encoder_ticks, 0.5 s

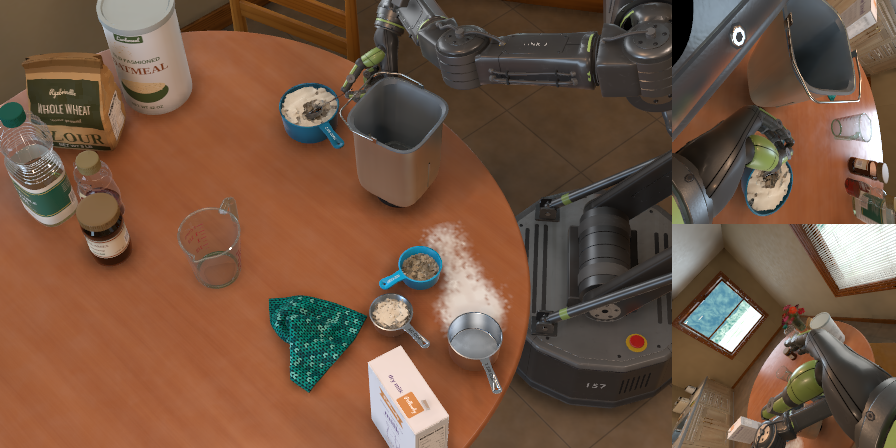R joints 71 54 -20 127 -98 67 -69, 411 -120 578, 14 97 -18, 99 -15 -7, 96, tips 15 -12 123, 21 106 124, 4 106 125, -13 107 122, -28 104 102. L joints 75 -8 -100 56 -135 113 65, 563 71 148, 79 53 -32, 60 -53 60, 0, tips 15 -41 123, 24 -53 124, 4 -53 124, -10 -43 56, -22 -42 50. Torso joints 426. Camera 306 1523 1734, 12 -58 -81, -99 -13 -6
2860,2668,1821,3493,937,2812,1261,96,15,-12,123,21,106,124,4,106,125,-13,107,122,-28,104,102,2902,1959,913,2685,516,3335,2785,0,15,-41,123,24,-53,124,4,-53,124,-10,-43,56,-22,-42,50,426

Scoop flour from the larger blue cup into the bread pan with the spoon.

2860,2668,1821,3493,938,2812,1261,96,15,-12,123,21,106,124,4,106,125,-13,107,122,-28,104,102,2863,2007,937,2778,476,3294,2962,0,16,-52,119,23,-48,123,4,-48,121,-11,-43,56,-21,-42,50,426
